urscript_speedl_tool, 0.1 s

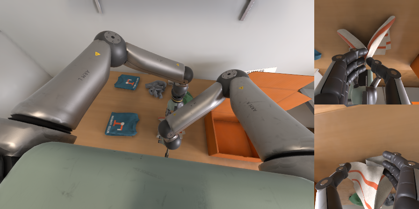R 78 694 173, 5 96 26, -98 0 21, 71, tips 0 -45 145, 23 44 147, 0 44 147, -23 44 146. L 100 608 294, -5 97 -23, 98 0 -21, 1, tips 0 8 144, 23 -8 146, 0 -11 146, -23 -7 146. Base. Head 7 57. Camera 1564, 0 84 54, 100 0 0

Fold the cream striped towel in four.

speedl(in_tool([0.000, -0.002, -0.004, 0.00, 0.00, 0.00]), a=5) # right
rq_move(108) # right
set_thumb([0.000, 0.000, 0.000]) # right
set_index([0.000, 0.000, 0.000]) # right
set_middle([0.000, 0.000, 0.000]) # right
set_ring([0.000, 0.000, 0.000]) # right
speedl(in_tool([0.000, 0.000, 0.000, 0.00, 0.00, 0.00]), a=5) # left
rq_move(254) # left
set_thumb([0.000, 0.000, 0.000]) # left
set_index([0.000, 0.000, 0.000]) # left
set_middle([0.000, 0.000, 0.000]) # left
set_ring([0.000, 0.000, 0.000]) # left
set_base([0.000, 0.000, 0.00])
set_head([0.00, 0.00])
